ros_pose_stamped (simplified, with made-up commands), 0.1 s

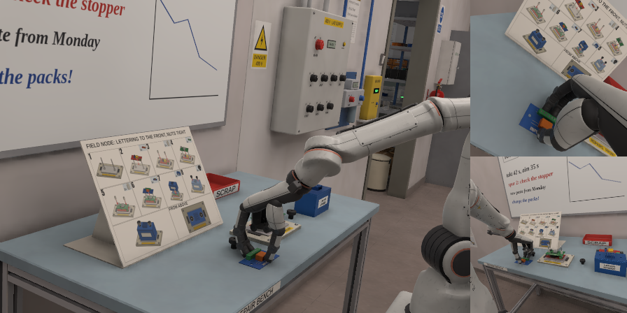R 468 250 21, -4 0 -100, 100 0 -4, 37, tips 20 39 178, 32 97 177, 5 98 177, -14 57 94, -31 55 85. Base. Camera -67 1358 513, 48 -85 -21, -85 -51 10
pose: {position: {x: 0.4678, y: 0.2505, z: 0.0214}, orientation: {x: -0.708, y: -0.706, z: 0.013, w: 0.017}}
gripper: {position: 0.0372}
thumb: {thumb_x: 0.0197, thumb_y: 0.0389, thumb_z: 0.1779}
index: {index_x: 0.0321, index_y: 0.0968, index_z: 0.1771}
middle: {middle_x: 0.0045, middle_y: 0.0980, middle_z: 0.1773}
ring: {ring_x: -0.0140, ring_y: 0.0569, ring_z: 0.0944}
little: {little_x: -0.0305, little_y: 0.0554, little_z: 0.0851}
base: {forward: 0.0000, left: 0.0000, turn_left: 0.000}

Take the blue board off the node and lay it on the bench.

pose: {position: {x: 0.4679, y: 0.2493, z: 0.0218}, orientation: {x: -0.708, y: -0.706, z: 0.015, w: 0.018}}
gripper: {position: 0.0359}
thumb: {thumb_x: 0.0197, thumb_y: 0.0379, thumb_z: 0.1779}
index: {index_x: 0.0321, index_y: 0.0969, index_z: 0.1781}
middle: {middle_x: 0.0045, middle_y: 0.0990, middle_z: 0.1773}
ring: {ring_x: -0.0141, ring_y: 0.0574, ring_z: 0.0942}
little: {little_x: -0.0300, little_y: 0.0547, little_z: 0.0846}
base: {forward: 0.0001, left: 0.0000, turn_left: 0.000}
